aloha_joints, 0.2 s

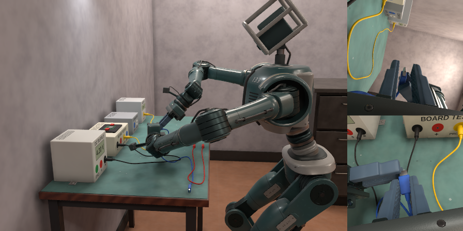R joints 99 19 -101 111 -130 71 87, 505 23 906, 67 20 -71, 27 -96 -1, 16. L joints 83 44 -112 90 -144 -37 133, 533 45 895, 26 -97 0, 0 0 100, 19. Torso joints 288. Base. Camera 286 1344 1280, 12 -96 -24, -99 -12 -1
[1.456, 0.770, -1.950, 1.565, -2.519, -0.652, 2.318, 0.17, 1.730, 0.337, -1.761, 1.934, -2.269, 1.246, 1.512, 0.14, 0.288, 0.000, 0.000, 0.000]

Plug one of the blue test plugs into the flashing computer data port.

[1.503, 0.868, -1.999, 1.630, -2.549, -0.653, 2.339, 0.24, 1.729, 0.357, -1.763, 1.942, -2.272, 1.242, 1.507, 0.00, 0.288, 0.000, 0.000, 0.000]
